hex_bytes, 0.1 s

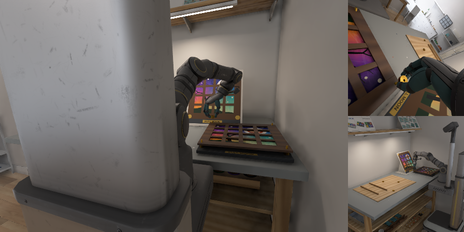R 181 198 845, 1 100 3, -100 0 2, 17, tips 13 24 104, 18 52 105, 4 55 105. Base. Camera 273, -1 22 98, 100 6 0

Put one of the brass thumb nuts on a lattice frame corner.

7FC7FC82B7FC7F3802F94800800800800800800800800800800800800
